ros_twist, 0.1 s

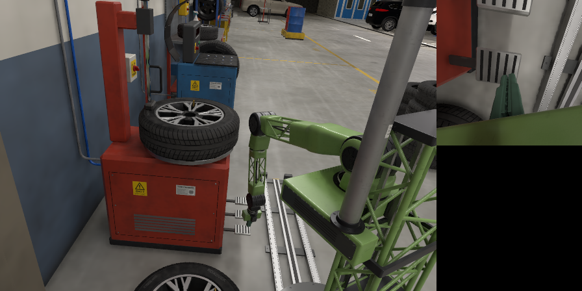R 731 -80 200, 17 -1 -99, -12 -99 -1, 1. Base. Camera -456 828 1500, 78 -43 -45, -45 -89 6

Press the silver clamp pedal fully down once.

twist: {linear: {x: -0.051, y: 0.003, z: 0.182}, angular: {x: 0.00, y: 0.00, z: 0.00}}
gripper: {position: 0.041}
cmd_vel: {linear: {x: 0.000, y: 0.000}, angular: {z: 0.00}}
